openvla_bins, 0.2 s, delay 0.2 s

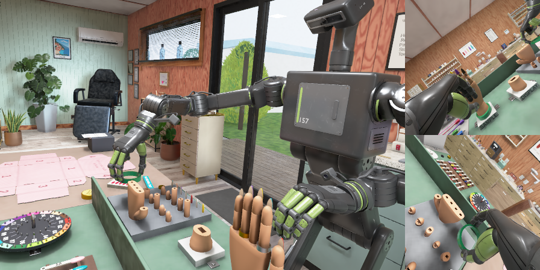R -214 115 789, -8 97 21, -62 12 -78, 61, tips 15 8 124, 24 83 125, 6 85 125, -10 40 59, -21 39 54. L 156 183 516, -67 74 -5, 67 64 38, 8, tips 15 -36 124, 21 -58 125, 4 -58 125, -12 -58 122, -28 -60 109. Camera 1218, 6 -98 -21

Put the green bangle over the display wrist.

150 115 105 128 137 129 124 128 128 128 128 128 128 128 128 128 128 129 127 128 129 127 128 128 128 128 128 128 20 128 128 128 128 128 128 128 128 128 128 128 128 128 128 128
